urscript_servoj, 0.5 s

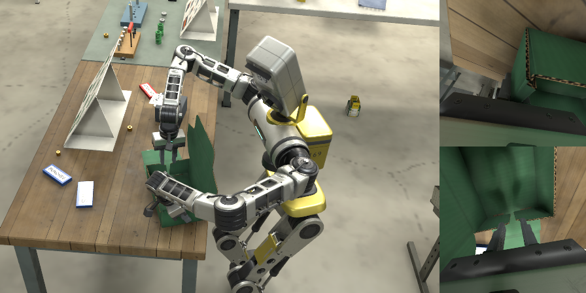R joints 108 36 -107 111 -79 79 -21, 398 -119 942, 1 0 -100, 100 4 1, 32. L joints 96 29 -108 89 -60 89 58, 380 116 888, -47 -2 -88, 4 -100 0, 9. Torso joints 371. Base. Camera 671 1251 2199, -25 -72 -65, -96 26 7
servoj([1.8919, 0.6341, -1.8660, 1.9434, -1.3738, 1.3803, -0.3597]) # right
rq_move(181) # right
servoj([1.6694, 0.5004, -1.8882, 1.5564, -1.0491, 1.5558, 1.0049]) # left
rq_move(235) # left
set_torso([0.371])
set_base([0.000, 0.000, 0.0000])

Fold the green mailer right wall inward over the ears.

servoj([1.8816, 0.6286, -1.8725, 1.9293, -1.3727, 1.3802, -0.3688]) # right
rq_move(179) # right
servoj([1.6321, 0.4897, -1.9042, 1.5350, -1.0744, 1.5266, 0.9882]) # left
rq_move(238) # left
set_torso([0.370])
set_base([0.000, 0.000, -0.0002])
